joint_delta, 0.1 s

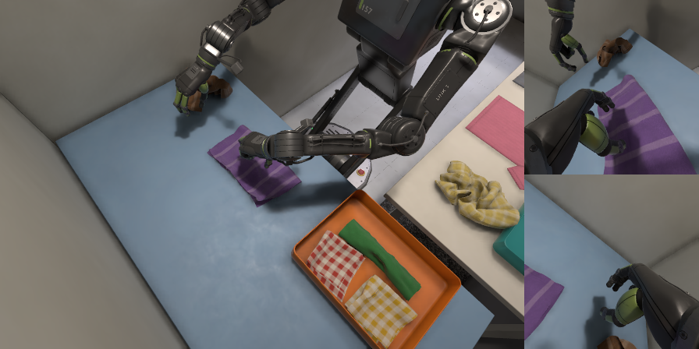R joints 42 32 -36 91 25 -70 33, 618 -220 127, 15 0 -99, 99 1 15, 40, tips 15 19 124, 24 74 125, 6 74 126, -10 41 66, -22 39 59. L joints 56 13 -50 61 76 -73 -54, 557 18 77, 0 -2 -100, -11 99 -2, 65, tips 15 -7 124, 24 -87 125, 6 -87 125, -10 -40 66, -22 -39 59. Torso joints 440. Base. Camera 874 349 830, -34 -32 -88, -76 65 5

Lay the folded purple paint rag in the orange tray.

R500500500500500500500501t500500500i500500500m500500500r500500499l500500500 L509473492460511484447500t500500500i500500500m500500500r500500500l500500500 B500500500
